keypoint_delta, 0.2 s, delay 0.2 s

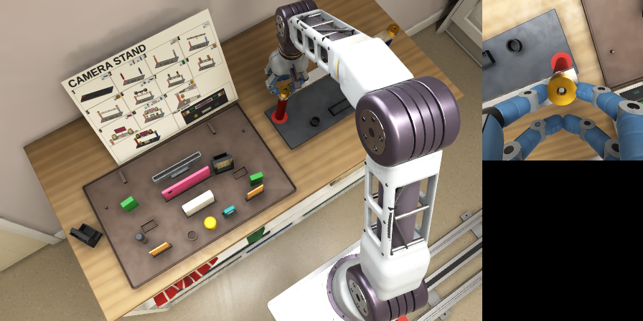R 118 920 557, -1 100 1, -98 -1 -20, 26, tips 18 -21 147, 18 20 147, -18 6 142, -18 -6 142. Camera 1097, 0 94 34, 100 0 0

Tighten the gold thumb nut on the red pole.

R515500494478500469523500530t500515495i500481493m500496498r500505498
